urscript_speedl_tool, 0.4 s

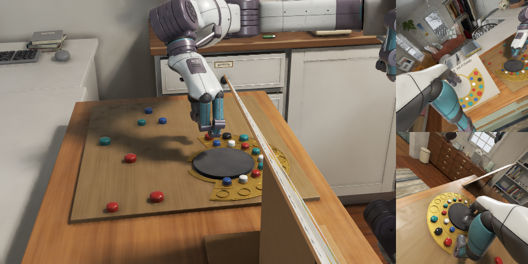R 7 431 916, 1 100 0, 35 -1 -94, 21, tips 24 29 134, 26 85 136, 9 56 87. L 283 158 525, 0 100 0, 99 0 13, 119, tips 21 14 152, 30 -130 154, 6 -130 154. Base. Camera 479, -1 43 90, 100 2 0

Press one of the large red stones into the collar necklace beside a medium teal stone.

speedl(in_tool([-0.247, -0.010, -0.002, 0.01, -0.01, 0.34]), a=5) # right
rq_move(207) # right
set_thumb([0.000, 0.005, 0.000]) # right
set_index([0.000, 0.000, 0.000]) # right
set_middle([0.000, -0.001, 0.003]) # right
speedl(in_tool([0.000, 0.000, 0.000, 0.00, 0.00, 0.00]), a=5) # left
rq_move(0) # left
set_thumb([0.000, 0.000, 0.000]) # left
set_index([0.000, 0.000, 0.000]) # left
set_middle([0.000, 0.000, 0.000]) # left
set_base([0.000, 0.000, 0.000])
